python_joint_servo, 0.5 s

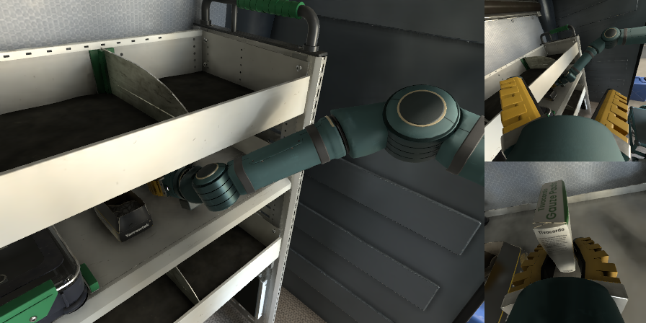R joints 1 79 32 65 34 -44 106, 825 28 845, 91 1 -41, 1 -100 0, 25. L joints 48 10 6 105 64 91 27, 458 356 1139, 45 -89 -7, -82 -38 -42, 87. Torso joints 30. Camera 322 316 1261, 57 -62 -54, -71 -70 5
right.servo_j([0.025, 1.373, 0.559, 1.139, 0.596, -0.764, 1.854])
right.gripper.move(0.025)
left.servo_j([0.831, 0.183, 0.099, 1.836, 1.115, 1.593, 0.477])
left.gripper.move(0.087)
torso.move(0.030)

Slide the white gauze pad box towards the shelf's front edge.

right.servo_j([0.032, 1.350, 0.563, 1.173, 0.597, -0.777, 1.859])
right.gripper.move(0.020)
